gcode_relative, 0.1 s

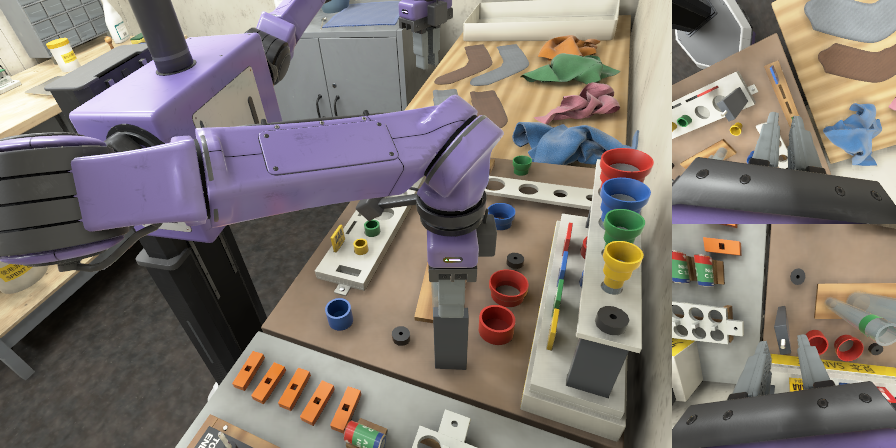R 530 -231 153, 0 0 -100, -18 98 0, 34. L 409 317 237, 0 0 -100, 66 75 0, 16. Base. Camera 579 -599 583, -35 70 -63, 93 32 -16

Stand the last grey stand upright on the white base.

T1 G91 G1 X-0.2 Y0.0 Z-11.0
